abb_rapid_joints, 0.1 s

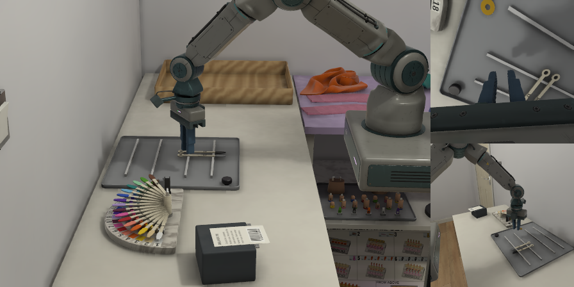R joints -25 49 -32 97 35 44 122, 601 20 77, 0 0 -100, 56 -83 0, 17. Torso joints 534. Base. Camera 433 1792 806, 5 -93 -37, -100 -5 0
MoveAbsJ [-24.8,49.1,-32.4,96.9,35.1,44.4,121.9], vmax, fine, tool0;
g_MoveTo 17.0;
Set_torso [534.0];
Set_base [0.0,0.0,0.0];

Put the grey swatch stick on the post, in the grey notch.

MoveAbsJ [-21.3,51.1,-35.9,98.9,40.9,43.9,131.6], vmax, fine, tool0;
